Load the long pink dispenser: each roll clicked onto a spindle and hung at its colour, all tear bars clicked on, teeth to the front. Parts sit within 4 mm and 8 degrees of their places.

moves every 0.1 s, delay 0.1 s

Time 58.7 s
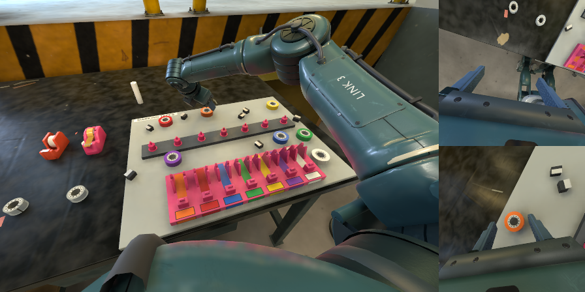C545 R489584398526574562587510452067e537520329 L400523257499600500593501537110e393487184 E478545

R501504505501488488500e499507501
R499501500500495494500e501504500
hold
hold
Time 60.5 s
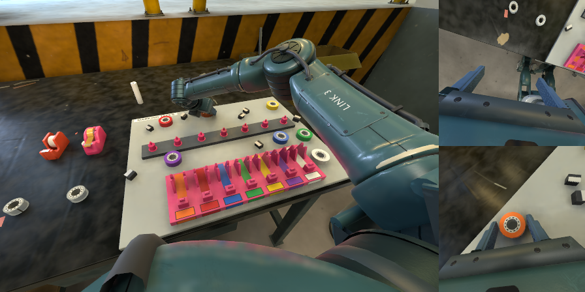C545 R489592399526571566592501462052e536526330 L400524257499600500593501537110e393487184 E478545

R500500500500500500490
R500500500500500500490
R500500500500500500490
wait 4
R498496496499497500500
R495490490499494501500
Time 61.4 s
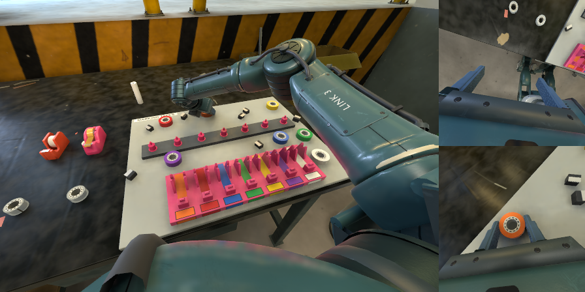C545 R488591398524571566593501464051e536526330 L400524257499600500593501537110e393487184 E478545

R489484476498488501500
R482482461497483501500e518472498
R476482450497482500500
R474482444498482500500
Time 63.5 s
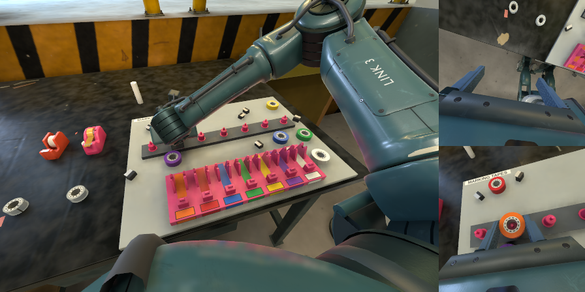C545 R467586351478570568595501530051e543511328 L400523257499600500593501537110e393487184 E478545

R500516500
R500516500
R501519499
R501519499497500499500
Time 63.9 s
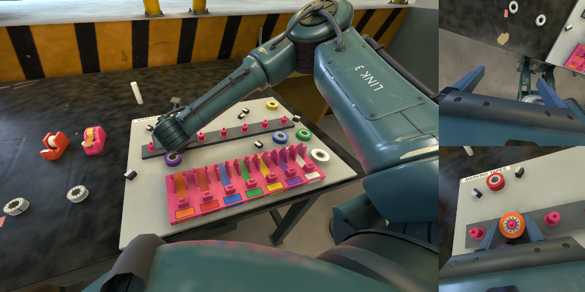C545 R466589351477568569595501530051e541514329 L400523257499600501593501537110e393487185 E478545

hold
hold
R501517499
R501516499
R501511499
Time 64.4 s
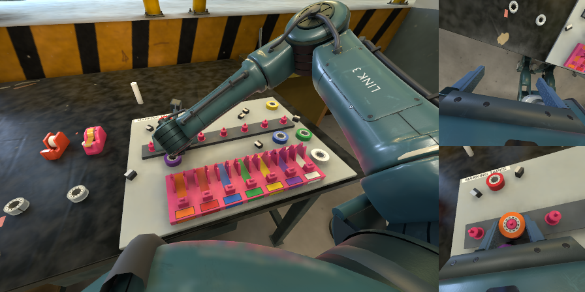C545 R466590351477568570595501530051e541514329 L400523257499600501593501537110e393487185 E478545

R501504499
R501496499
R501487500
R500479501
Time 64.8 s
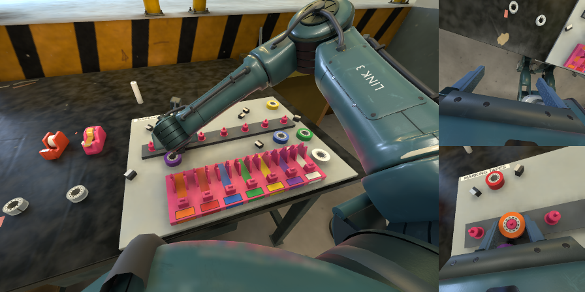C545 R467588351478571567595501530051e543512328 L400523257499600500593501537110e393487184 E478545

R500477500
R500484500
R500490500
R500496500
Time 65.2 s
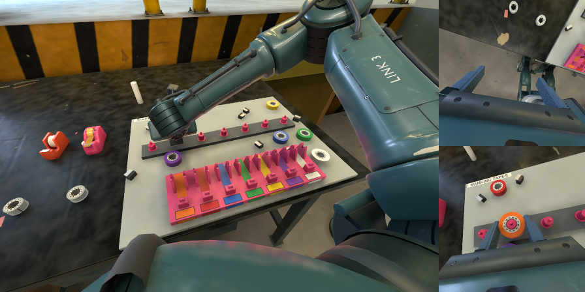C545 R467581351478571567595501530051e545508327 L400523257499600500593501537110e393487184 E478545

hold
hold
R500498499498502503500
R501496497494505507500
R502494491487509513500e519501502
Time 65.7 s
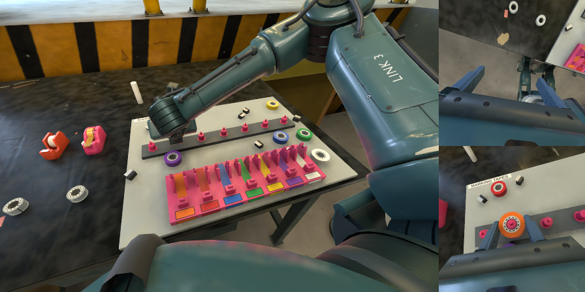C545 R467579350477572565596506527051e547508327 L400523257499600500593501537110e393487184 E478545

R503493484481512519500e528504503
R505492477477516522500e533507503
R507492471474518523500e535509502
R508492467472519522500
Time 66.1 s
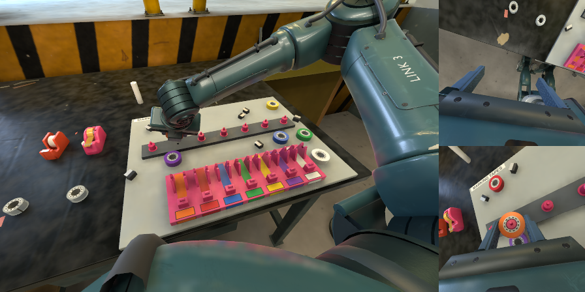C545 R469577343468580550594535504051e559511328 L400523257499600500593501537110e393487184 E478545

R508492464471519521500
R509493463470519518500
R509493462469520517500
R508494464469519514500
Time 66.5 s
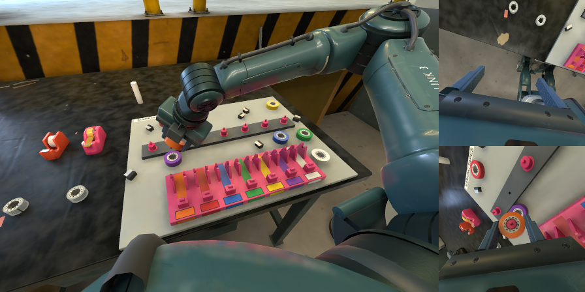C545 R473573326452585522572552455051e573517328 L400523257499600500593501537110e393487184 E478545

R508496465468519513500e526513495
R507499469466519511500e525516495
R506501473465519510500e524517494
R504503480467518508500e520520495
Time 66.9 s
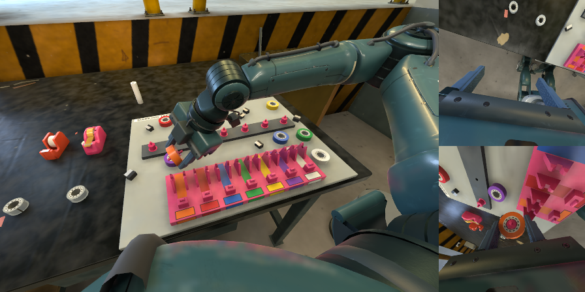C545 R476572314442581499550535421051e583523326 L400524257499600500593501537110e393487184 E478545

R503504486470515506500e517520495
R502505493477510504500e511515496
R501504497486506502500
R500502499494503500500
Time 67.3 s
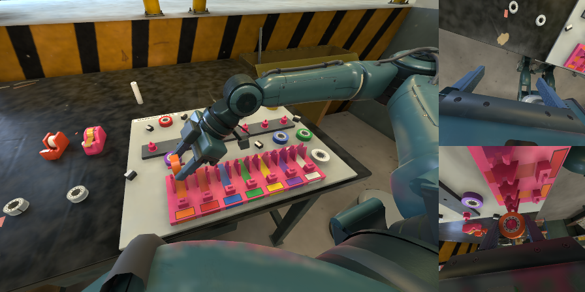C545 R477573309434573481531504405051e588529324 L400524257499600500593501537110e393487184 E478545

R500501500498501500500
hold
R500500500500500500500
hold
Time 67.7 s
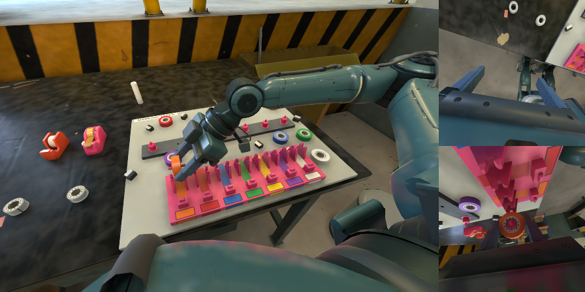C545 R477574309434572479530500405051e588530324 L400524257499600500593501537110e393487184 E478545

hold
R499503499501500499500
R498506499
R498510499501500499500
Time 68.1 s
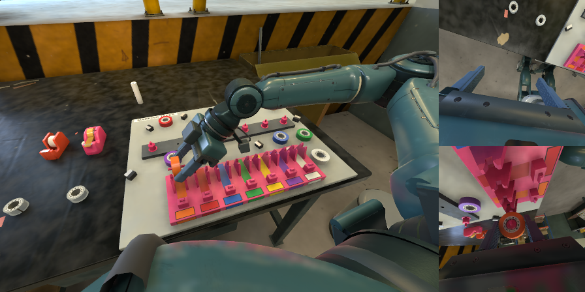C545 R476575309434573480530501405051e587530324 L400524257499600500593501537110e393487184 E478545

R499513500500500499500
R500515499
R501515500
R501512500
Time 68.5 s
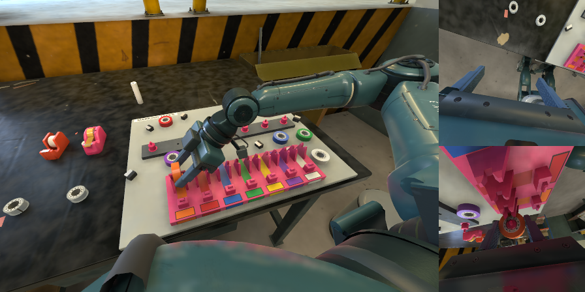C545 R476581309435573480530500405051e587532325 L400524257499600500593501537110e393487184 E478545

R500509500
R500506500
R500504500
R500502500
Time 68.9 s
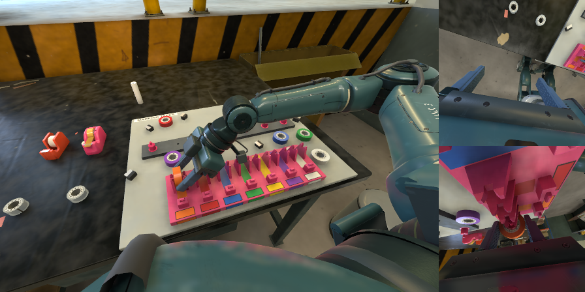C545 R476584309435573480530500405051e586534325 L400524257499600500593501537110e393487184 E478545

hold
hold
R500501500500500500516
hold
hold
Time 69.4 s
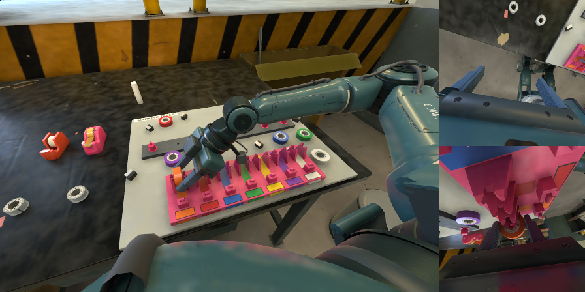C545 R476584309435573480530500405060e587534325 L400524257499600500593501537110e393487184 E478545

hold
R500496500
R500488500
R499475501502499500500
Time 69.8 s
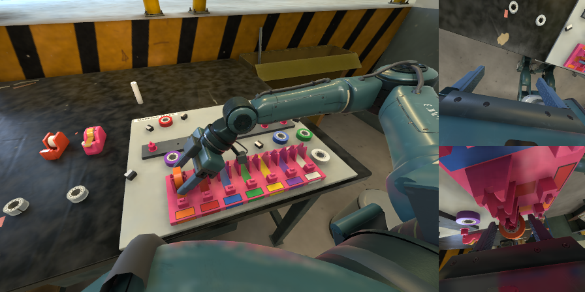C545 R476582309435573480530500405067e587533325 L400524257499600500593501537110e393487184 E478545

R499460503505498499500e498478499
R496456511512495497500e491471501
R491460523522490494500e481468504
R487472534528486492500e472472506
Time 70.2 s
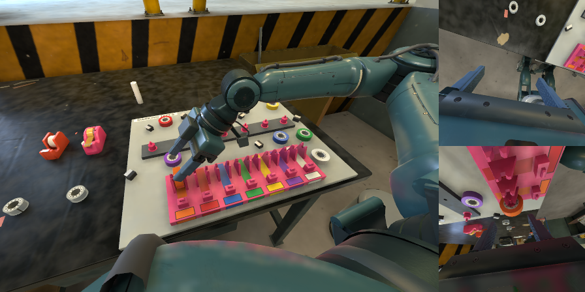C545 R475567312438577486535512407067e583522326 L400523257499600500593501537110e393487184 E478545

R484485543529485491500e468478506
R482497549528485490500e466483506
R482506551526486489500
R481511553525486488500
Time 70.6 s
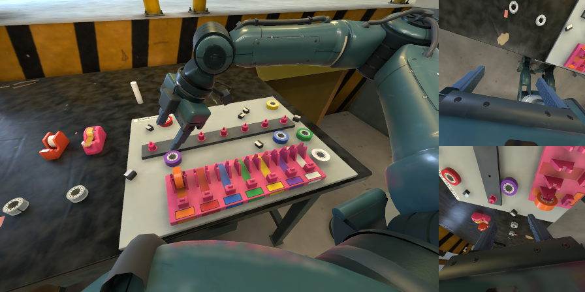C545 R468562330450586508557539428067e569515328 L400523257499600500593501537110e393487184 E478545

R481516554524486487500
R481520554524486487500
R482522552523486486500e462501502
R482524551522486485500e460502500
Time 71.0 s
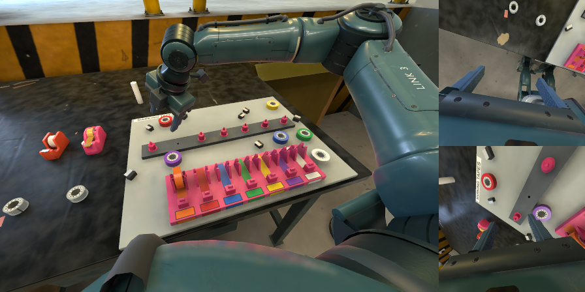C545 R460568352462588529577547457067e554515330 L400523257499600500593501537110e393487184 E478545

R482525550522486484500
R484526548522486482500
R485525544522485479500
R487522537522485478500
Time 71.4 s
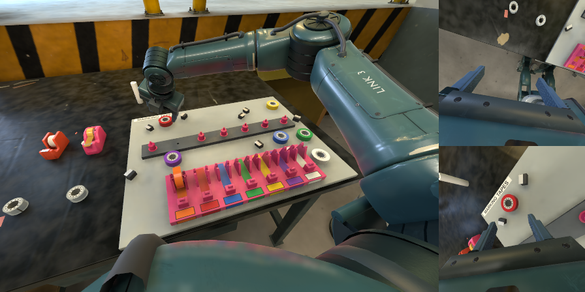C545 R453578372476583550593534487067e536519328 L400523257499600500593501537110e393487184 E478545

R490518528521486478500
R494513518517489481500e471506491
R498508509512493486500e481502493
R500504503507496492500e491500496
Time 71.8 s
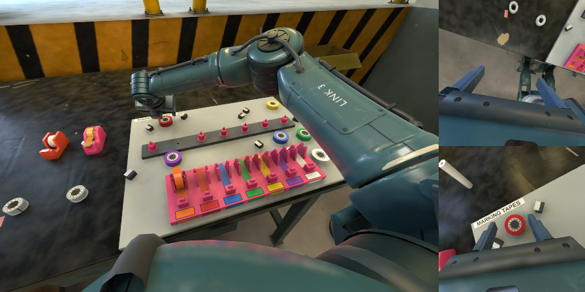C545 R449584383489573568599506511067e523522325 L400523257499600500593501537110e393487184 E478545

hold
hold
hold
hold
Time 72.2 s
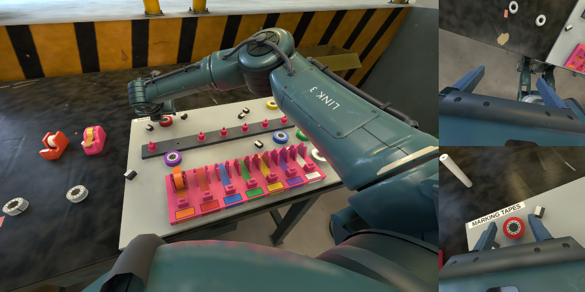C545 R449585383490570570599501513067e523522325 L400523257499600500593501537110e393487184 E478545

R499505500
R499511500
R499515499
R500515500500500501493
R500512500
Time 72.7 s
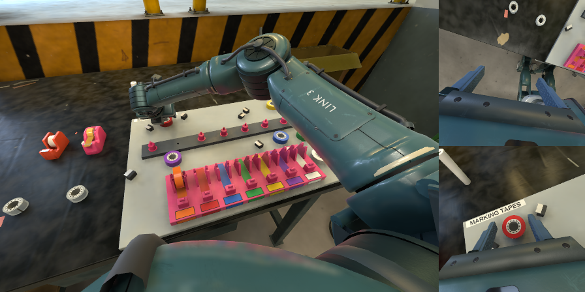C545 R449589383490571570599501513067e522525325 L400523257499600500593501537110e393487184 E478545

R501508500500500500500
hold
R500501500
R500500500500500500460
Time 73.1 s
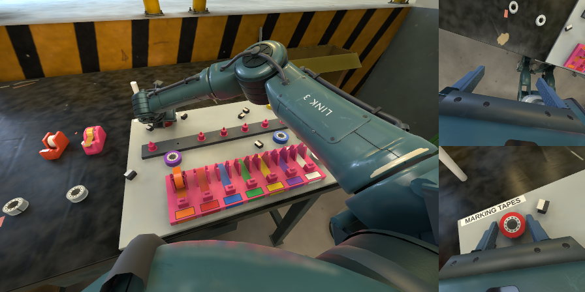C545 R449592383490570570599501513060e522526325 L400523257499600500593501537110e393487184 E478545

R500501500500500500460
R500500500500500500460
R500500500500500500490
R500500500500500500490
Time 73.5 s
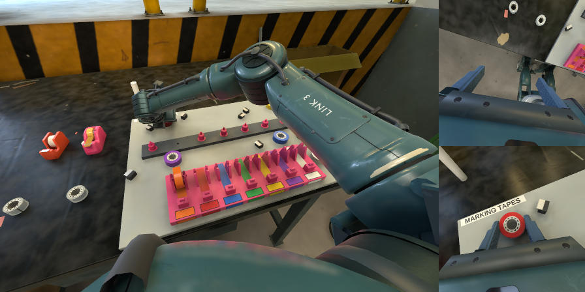C545 R449592383490570570599501513050e522526325 L400523257499600500593501537110e393487184 E478545

R500500500500500500490
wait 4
R500495496500499500500
R499489490500498500500
R499482476500496500500
R498479461499495500500e509474499
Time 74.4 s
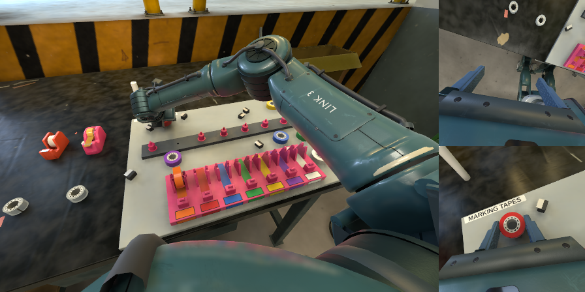C545 R449588378488570570599501516050e524522325 L400523257499600500593501537110e393487184 E478545

R497478450499495500500e507471496
R497479444500495500500
R498484444500494500500
R498489449500494499500
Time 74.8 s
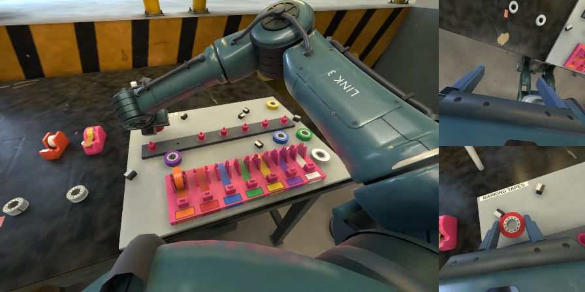C545 R448580356482570569597502524050e527511324 L400523257499600500593501537110e393487184 E478545

R498497464500495499500
R498504477500496500500
R500504491
R500502497
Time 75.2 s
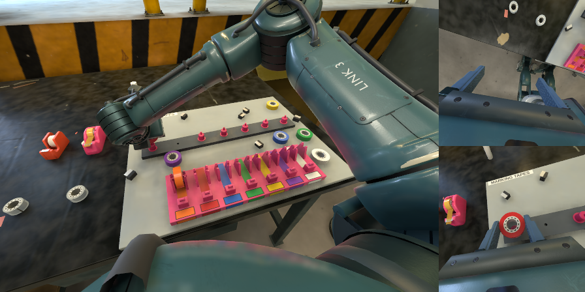C545 R448580345478570568596501530050e526510323 L400523257499600500593501537110e393487184 E478545

hold
hold
R500505500500499499500
R501510499
R501512499
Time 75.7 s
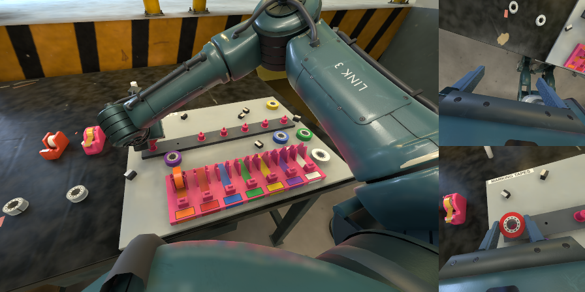C545 R448581345478570568595500530050e526511323 L400523257499600500593501537110e393487184 E478545

R500512500
R500512500e496504500
R500513500
R500514500
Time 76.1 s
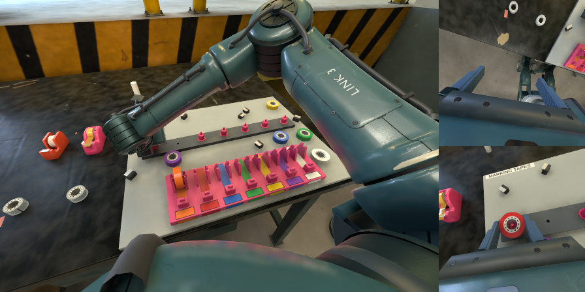C545 R448587345478570568595500530050e524513323 L400524257499600500593501537110e393487184 E478545

R500516500
R500516500
R500519499
R500520499
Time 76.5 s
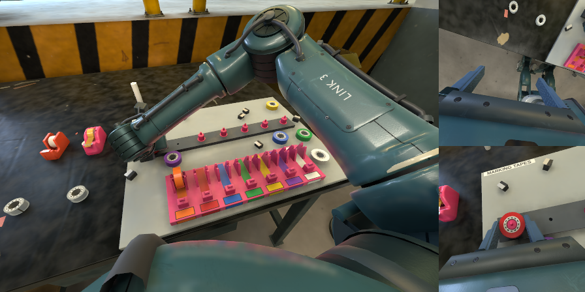C545 R447589345478569569595501530050e523516324 L400524257499600501593501537110e393487185 E478545

hold
hold
hold
R501510499
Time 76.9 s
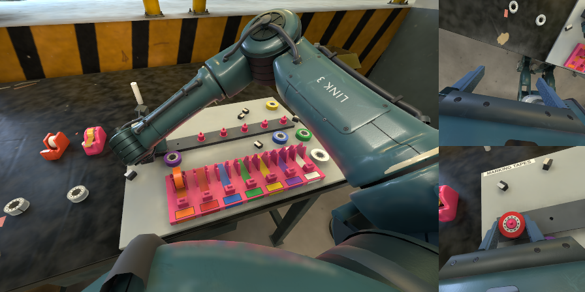C545 R447590345478568570595501530050e522516324 L400524257499600501593501537110e393487185 E478545

R500503499
R500493500
R501483499497501501500
R503480498494504507500
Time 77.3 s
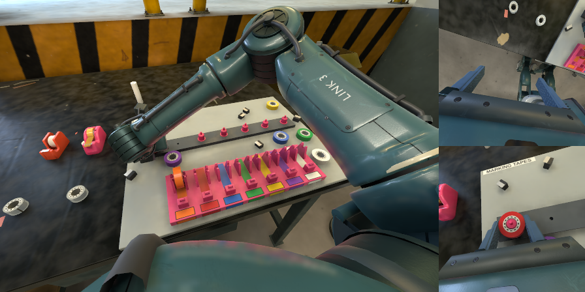C545 R448588345478570568595500530050e525514323 L400523257499600500593501537110e393487184 E478545

R508486495488508512500
R515489490482512518500e537497511
R521488484478515521500e547499512
R527485479475517522500e555503511
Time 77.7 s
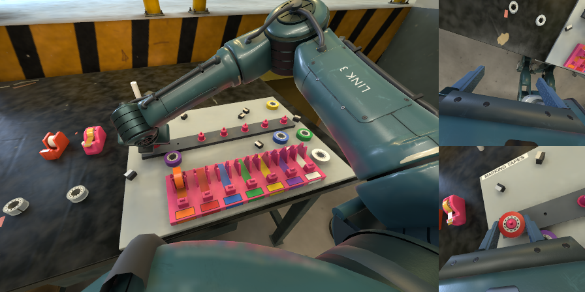C545 R452582341471578556596525515050e539512327 L400523257499600500593501537110e393487184 E478545

R530486477474517521500e558507508
R533486476474517519500e558508503
R534486475473518517500e557509499
R535487474472518515500e557511495
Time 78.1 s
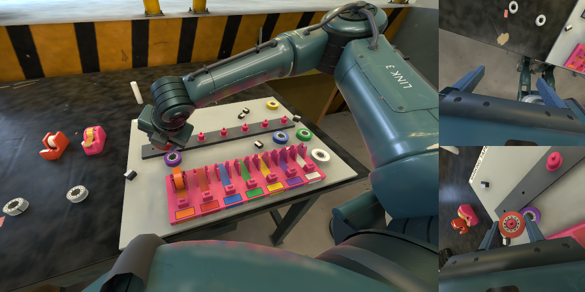C545 R465575332458584534584550478050e563515329 L400523257499600500593500537110e393487184 E478545

R535489473471518514500e557513491
R534491474470518513500e555516487
R532493476469518512500e551517483
R529497477467519510500
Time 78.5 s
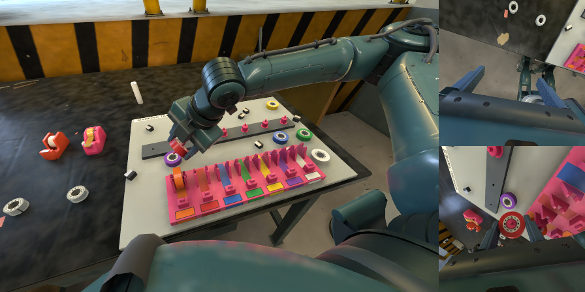C545 R480571321447584511562547437050e586522324 L400524257499600500593501537110e393487184 E478545

R524500480467518508500
R518504485468516507500
R512507490470514506500
R506508495478511503500
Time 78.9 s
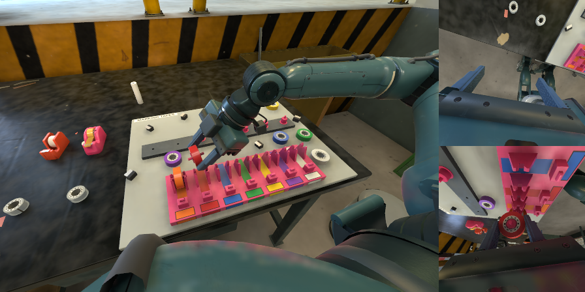C545 R489571314437577487538516409050e600530317 L400524257499600500593501537110e393487184 E478545

R502506498486507501500
hold
hold
R500501500500500500500
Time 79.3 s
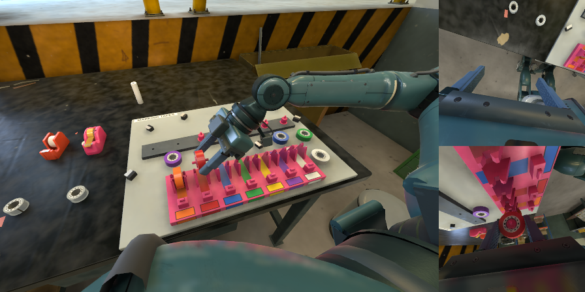C545 R490573313434572480530500405050e601532316 L400524257499600500593501537110e393487184 E478545

hold
hold
R500504500
R500508500500500499500
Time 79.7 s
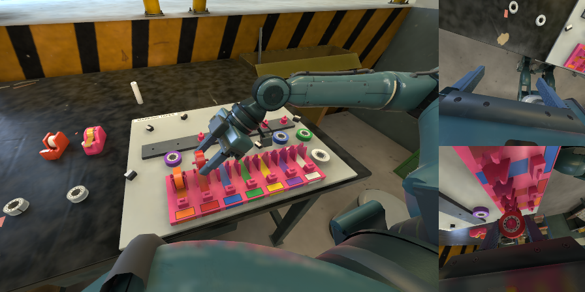C545 R490573313434572480530500405050e601532316 L400524257499600500593501537110e393487184 E478545

R500512500
R500514500
R500515500
R500514500e498502501
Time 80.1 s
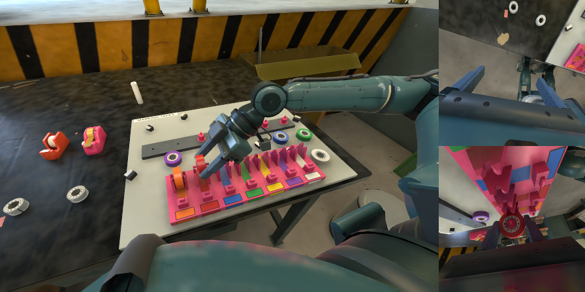C545 R490579313435573480530500405050e600534317 L400524257499600500593501537110e393487184 E478545

R500512500e498501501
R500509500e500501500
R500507500
R500503500
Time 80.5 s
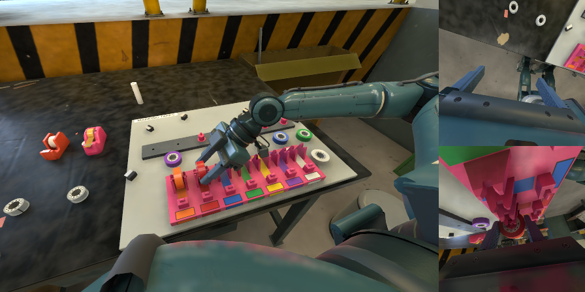C545 R490583313435573480530500404050e600534317 L400523257499600500593501537110e393487184 E478545

hold
hold
R500502500500500500517
hold
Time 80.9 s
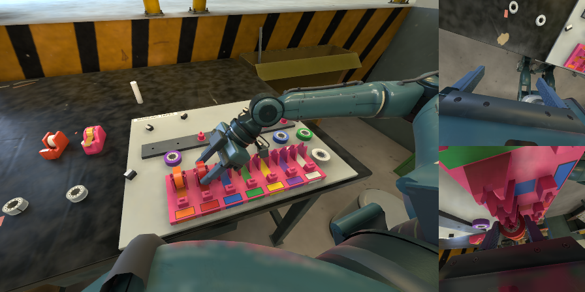C545 R490583313434573480530500405051e600534317 L400523257499600500593501537110e393487184 E478545

R500501500
hold
R500498500
R500492500
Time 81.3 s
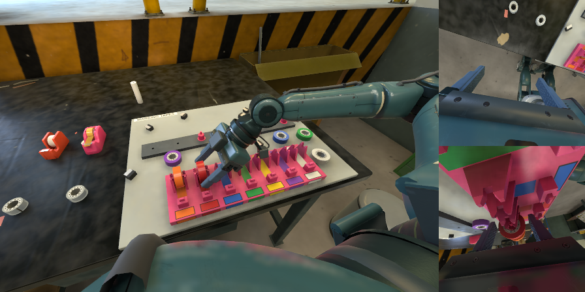C545 R490583313434573480530500405067e600534317 L400523257499600500593501537110e393487184 E478545

R501484501501500499494
R504474503502500494500
R510469507503500488500
R522475516506500481500
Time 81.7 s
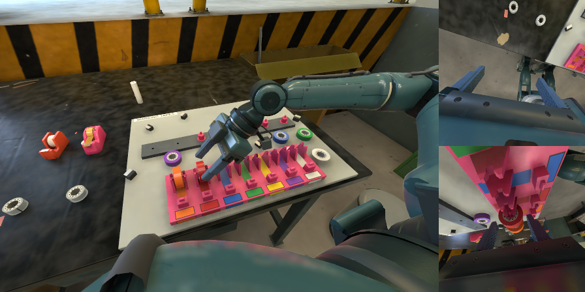C545 R492574314441579482530500404061e599529317 L400523257499600500593501537110e393487184 E478545

R535488524508500475500e493477502
R543497530508500473500e494480501
R548502533508500473500e496486500
R549506534507499475500e499491499
